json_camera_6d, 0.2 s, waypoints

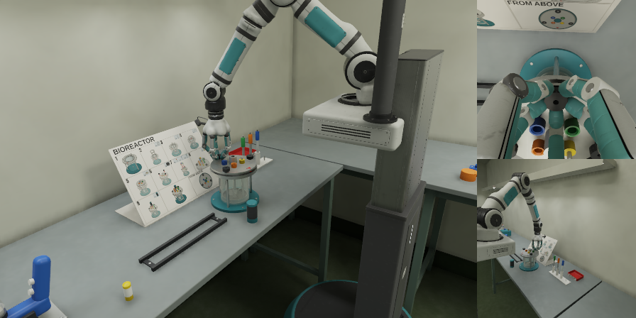R -79 -17 1345, 3 93 38, 100 -3 -3, 21, tips 0 -19 146, 17 -5 147, 10 15 146, -11 15 147, -18 -6 146. Base. Camera 673, -4 -92 -38
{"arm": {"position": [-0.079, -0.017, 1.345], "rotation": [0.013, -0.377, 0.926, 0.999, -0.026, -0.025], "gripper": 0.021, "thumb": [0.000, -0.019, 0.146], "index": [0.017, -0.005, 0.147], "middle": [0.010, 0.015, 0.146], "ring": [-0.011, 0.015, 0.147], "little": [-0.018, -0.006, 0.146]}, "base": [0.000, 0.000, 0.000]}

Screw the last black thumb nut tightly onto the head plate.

{"arm": {"position": [-0.079, -0.016, 1.344], "rotation": [0.008, -0.377, 0.926, 0.999, -0.030, -0.021], "gripper": 0.006, "thumb": [0.000, -0.008, 0.140], "index": [0.000, 0.002, 0.137], "middle": [0.000, 0.004, 0.137], "ring": [-0.001, 0.000, 0.137], "little": [-0.002, -0.004, 0.138]}, "base": [0.000, 0.000, 0.000]}
